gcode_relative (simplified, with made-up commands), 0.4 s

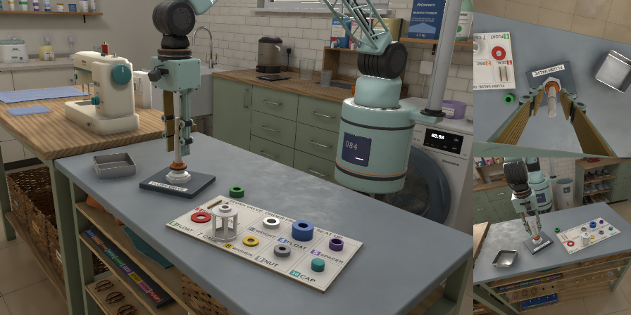R 925 -82 124, -1 0 -100, 5 -100 0, 46. Camera 1529 843 477, -63 -70 -33, -75 66 3

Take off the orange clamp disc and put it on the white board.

G91 G1 X0.6 Y0.0 Z-26.2
